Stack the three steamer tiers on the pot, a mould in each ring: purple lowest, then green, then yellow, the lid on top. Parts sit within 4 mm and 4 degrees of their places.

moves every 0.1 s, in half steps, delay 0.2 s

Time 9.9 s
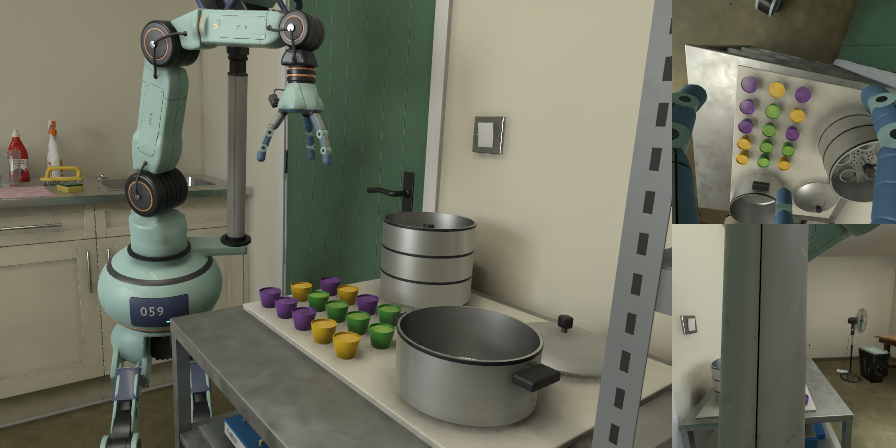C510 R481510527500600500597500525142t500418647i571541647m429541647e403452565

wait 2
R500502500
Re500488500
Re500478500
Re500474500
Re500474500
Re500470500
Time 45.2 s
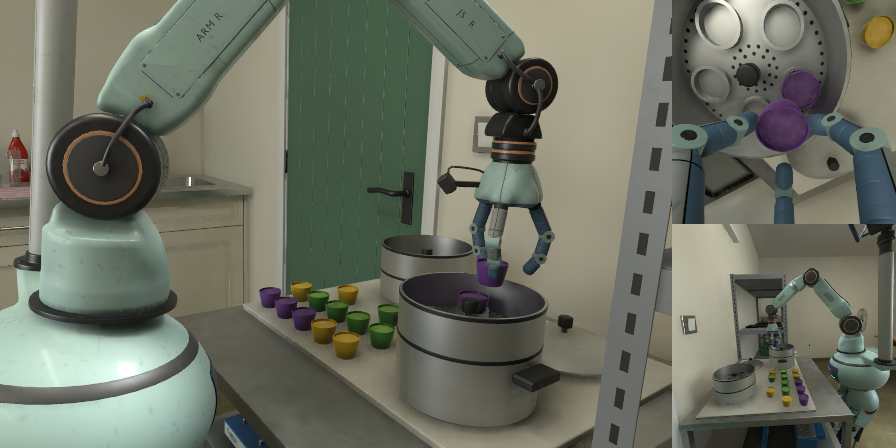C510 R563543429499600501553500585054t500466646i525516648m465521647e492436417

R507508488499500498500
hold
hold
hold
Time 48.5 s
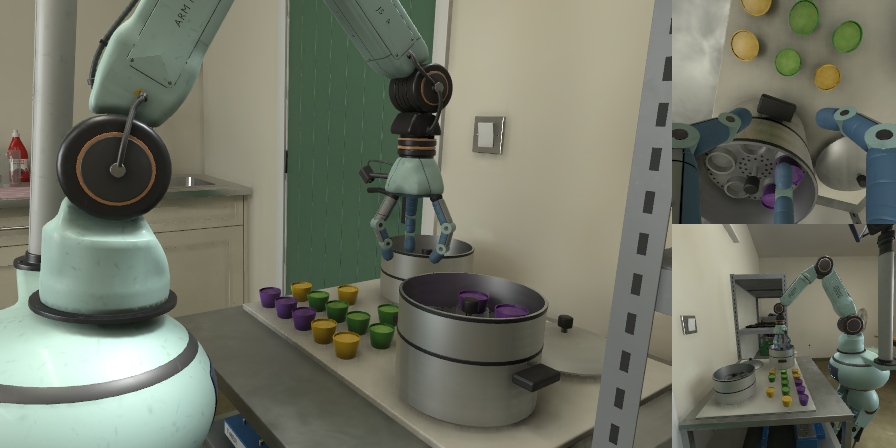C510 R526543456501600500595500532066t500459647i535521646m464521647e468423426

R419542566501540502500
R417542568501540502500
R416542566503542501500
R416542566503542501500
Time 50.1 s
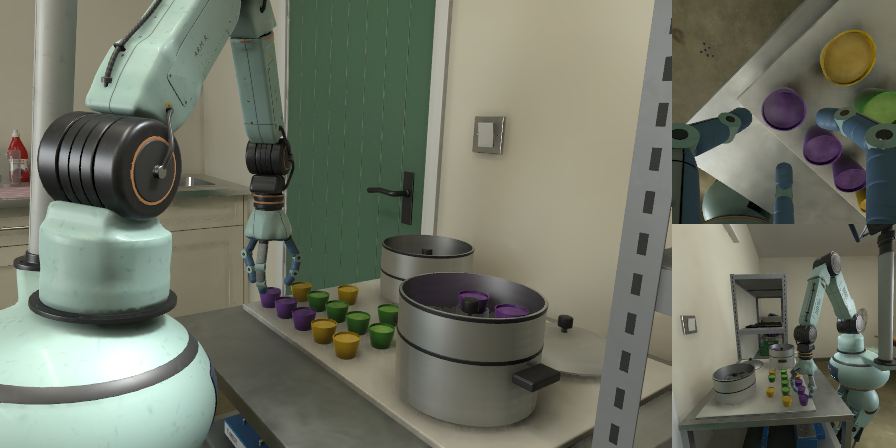C510 R467573503500600500579500438066t500459647i535520646m464521647e457436460

R500518500
R500534500
R501534502
R500526500
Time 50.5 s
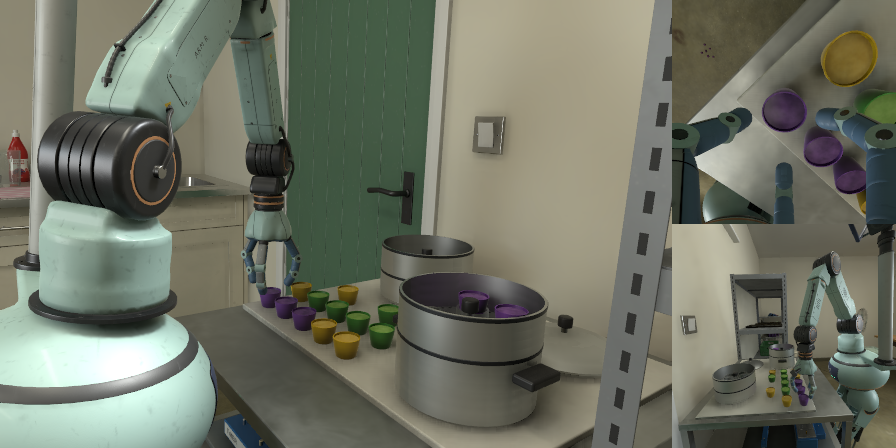C510 R467575503500600500579500438066t500459647i535520646m464521647e458438462

R501514497
hold
R500500500
hold
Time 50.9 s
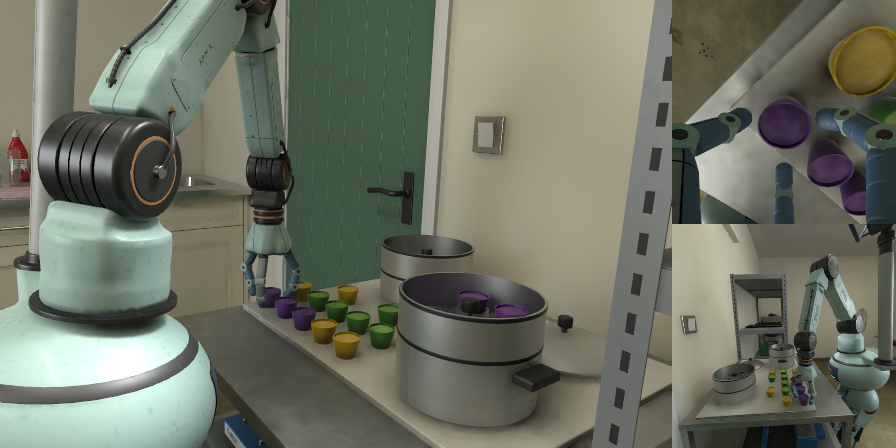C510 R467580503500600500579500438066t500459647i535520646m464521647e459440464

Rt500506500i497498501
Ri498498501
Rt500506500
Ri497498501
Ri497498501
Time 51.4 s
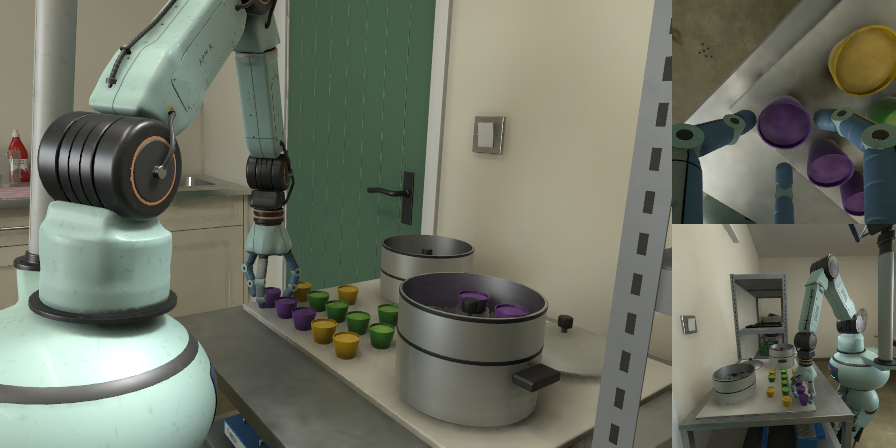C510 R467580503500600500579500438060t500465647i533519647m464521647e458440465

Ri496498500
Ri496498500
Ri495498500
Ri496498500
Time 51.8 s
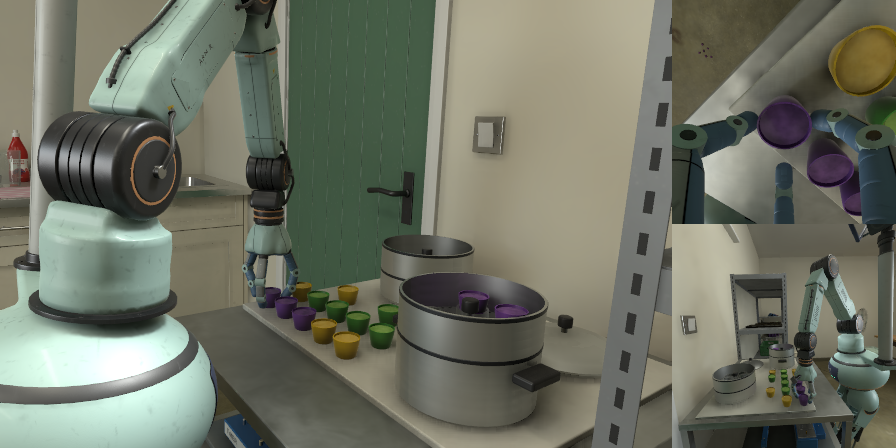C510 R467580503500600500579500438057t500466647i530517648m464521647e458440465

Ri495497499
Ri495496499
Rt500501500
Rt500502500i496497499
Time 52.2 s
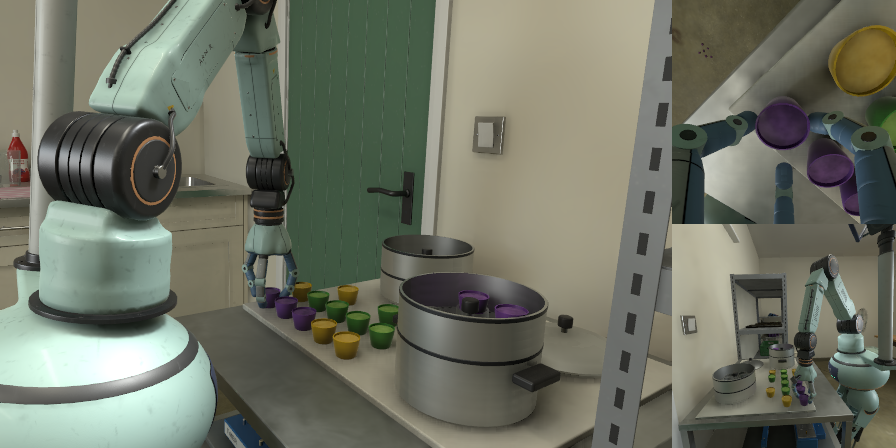C510 R467580503500600500579500438055t500465647i526516648m464521647e458440465

R500498500t500504500
R500488500t500505499
R503474498t500506499
R511454488
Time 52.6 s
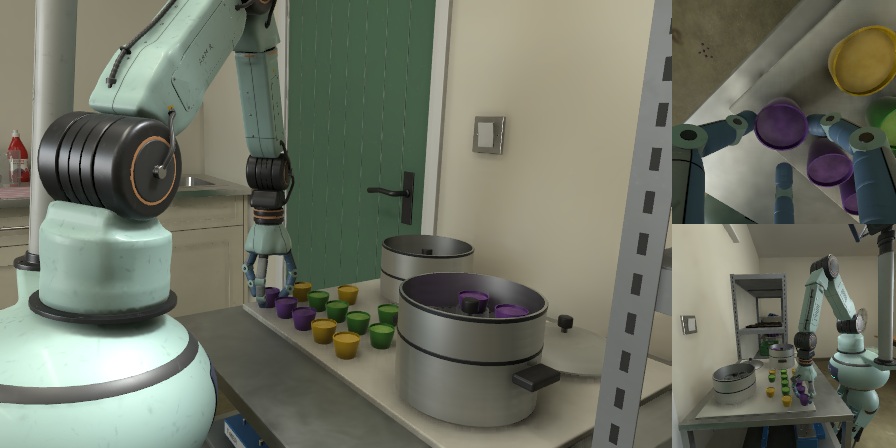C510 R467579503500600500579500438054t500466647i524516648m464521647e458439464

R521438477500498500500
R535434458500496500500
R547438444500494500500
R559448433498492501500
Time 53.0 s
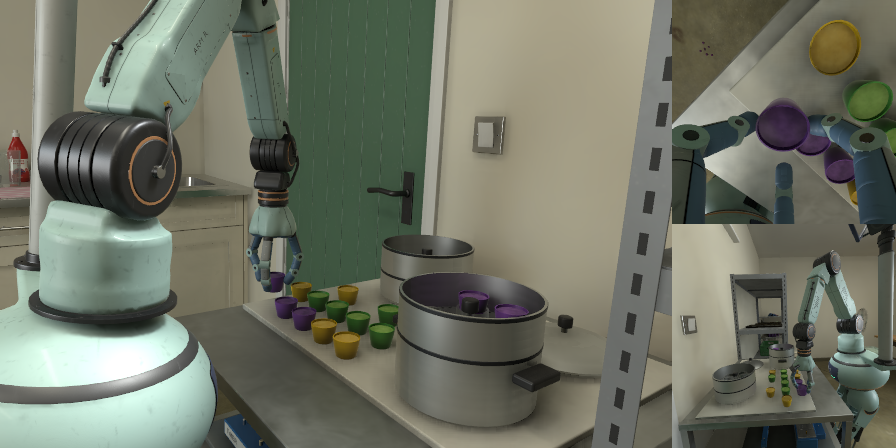C510 R472567498500600500580500440053t500467647i525517648m464521647e458431453

R567458426498490501500
R572462420499490498500
R571464418499490498500
R569464419499490498500
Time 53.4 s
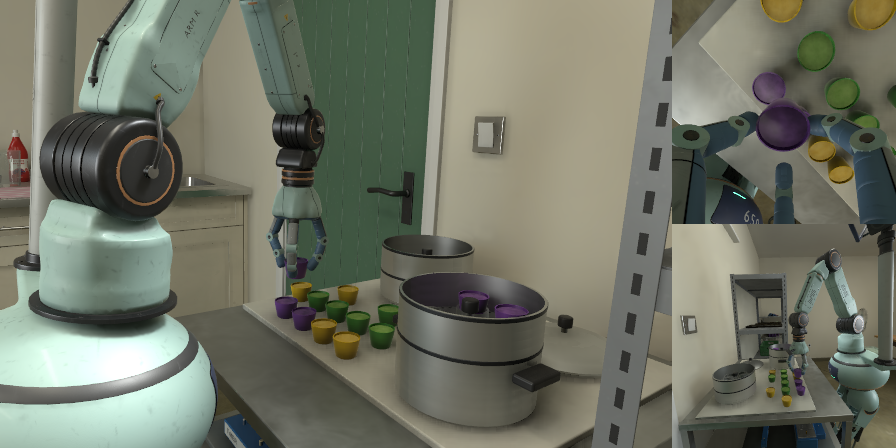C510 R486557482500600501584501445053t500467647i525517648m464521647e460424438

R569464419497490499500
R571466421497490499500
R572466420497490499500
R572464420499490498500
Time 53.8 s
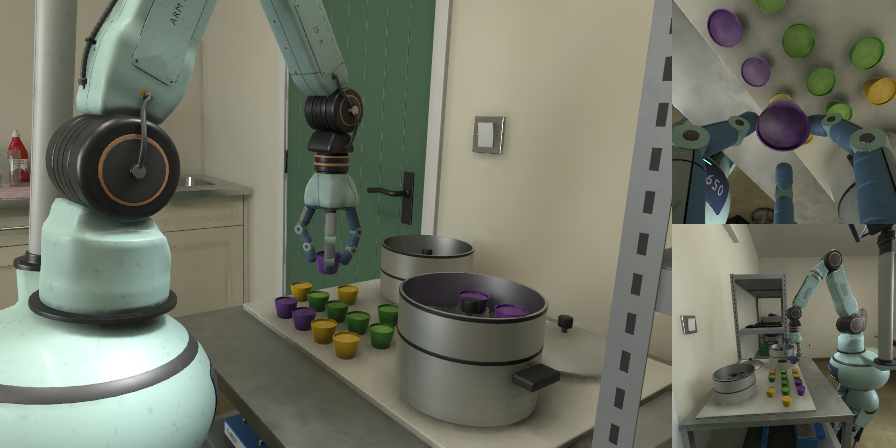C510 R502549464500600501588501452053t500467647i525517648m464521647e460420426

R572466420499490498500
R572466420497490499500
R573470417497488499500
R573480417499490498500
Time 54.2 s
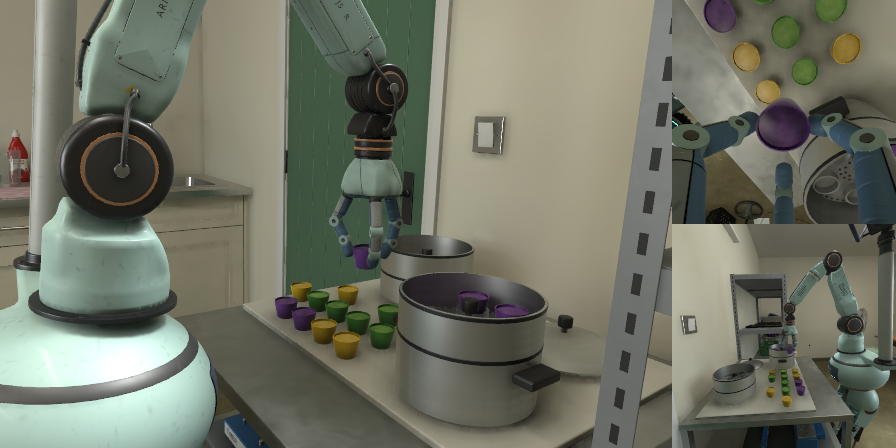C510 R517541446500600501591501459053t500467647i525517648m464521647e460419419

R574488416499490498500
R577496417497490499500
R577506417497490499500
R576514415497490499500
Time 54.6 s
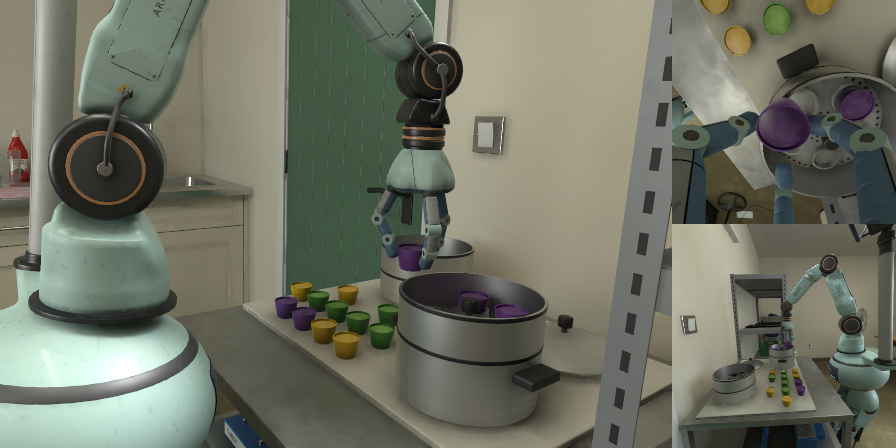C510 R533537428500600501594500466053t500467647i525517648m464521647e467421415

R571520418499490498500
R563526431499490498500
R549532447499492498500
R532530465
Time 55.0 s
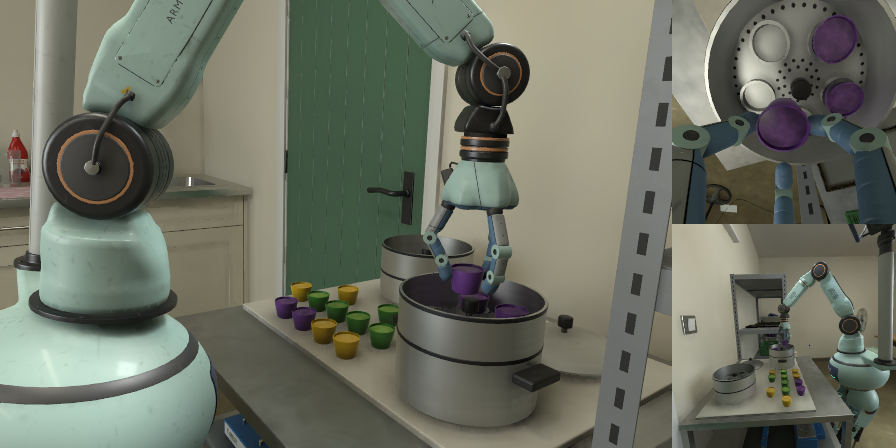C510 R549541411500600501596500473053t500467647i525517648m464521647e480426410

R518522479
R509512492
R502504499500498500500
hold
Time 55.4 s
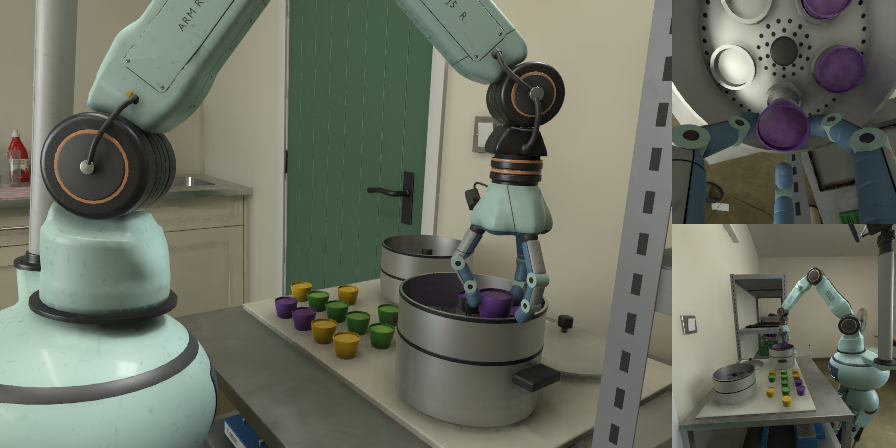C510 R554546406500600500597500475053t500467647i525517648m464521647e485430408

hold
R500516500
R499534498
R499538498
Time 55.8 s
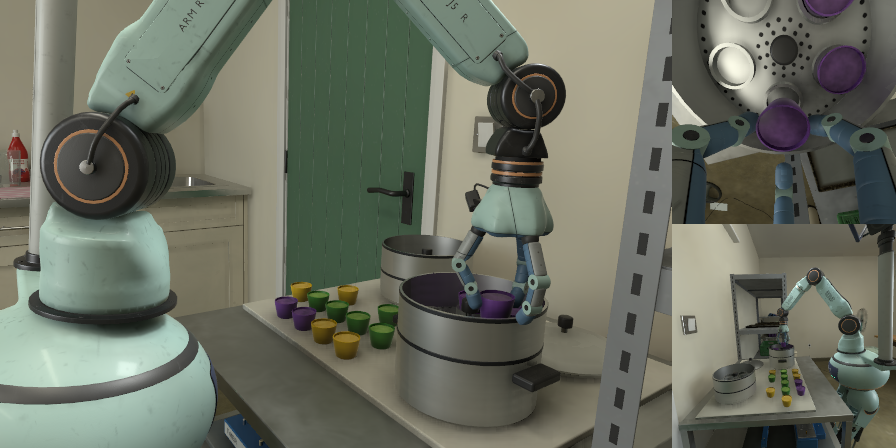C510 R553548406500600500597500476053t500467647i525517648m464521647e486430408

R500534500
R500526500
R500518500
R500508500
